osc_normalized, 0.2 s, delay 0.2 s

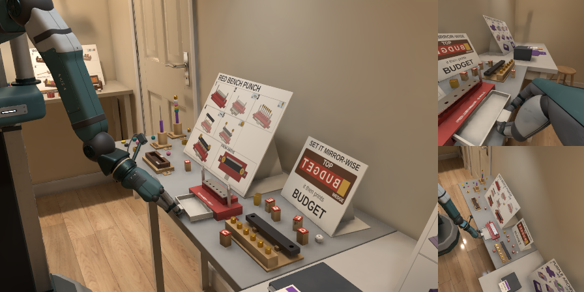R 555 417 18, 4 64 -77, 100 -6 1, 13, tips 16 26 124, 15 64 125, 6 45 62. Base. Camera 1389 96 474, -83 45 -32, 48 88 -3

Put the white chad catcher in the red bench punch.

[-0.011, 0.005, 0.001, 0.008, -0.002, 0.000, 1.00, 0.000, 0.000, 0.000, 0.000, 0.000, 0.000, 0.000, 0.000, 0.000, 0.000, 0.000, 0.000]
